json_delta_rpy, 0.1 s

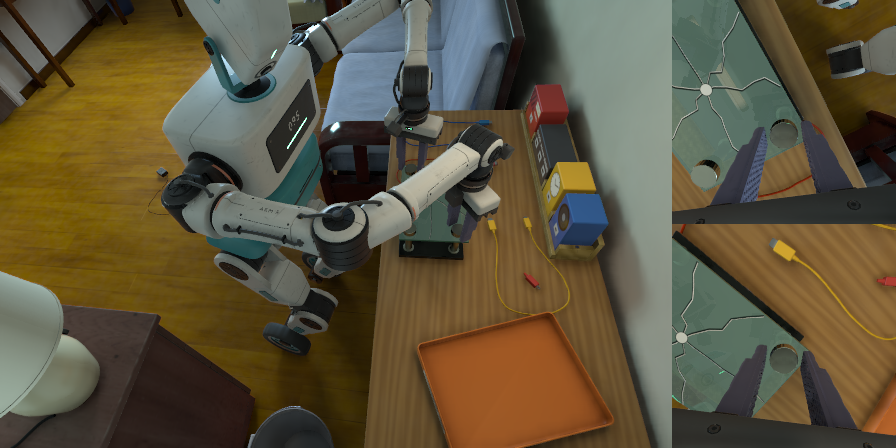R 519 7 109, 0 0 -100, 72 -69 0, 41. L 362 165 110, 1 0 -100, -99 11 -1, 41. Base. Camera 524 -527 861, -31 50 -81, 92 37 -12

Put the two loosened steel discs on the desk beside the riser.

{"right": {"grip": 0.01}, "left": {"grip": 0.01}}
